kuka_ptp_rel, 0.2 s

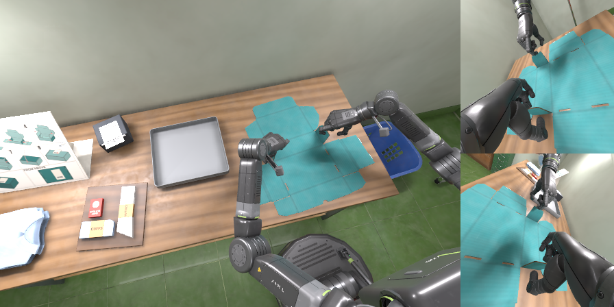R joints 54 28 -37 83 75 -76 -38, 556 -116 77, 4 9 -99, 35 93 10, 29, tips 16 16 107, 16 77 107, 6 44 75, -9 40 66, -21 39 60. L joints 53 27 -33 81 74 -79 -41, 559 126 76, 4 -9 -100, -33 94 -10, 29, tips 16 -16 107, 16 -78 108, 6 -43 75, -10 -40 66, -21 -39 59. Torso joints 255. Base. Camera 245 412 910, 41 -14 -90, -36 -93 -3

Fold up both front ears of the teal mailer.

R: PTP_REL {A1 -4.52, A2 6.13, A3 0.35, A4 10.75, A5 0.94, A6 0.38, A7 4.66}
R: GRIP(29.6)
L: PTP_REL {A1 -5.47, A2 5.30, A3 1.81, A4 10.58, A5 0.85, A6 -0.77, A7 4.24}
L: GRIP(29.2)
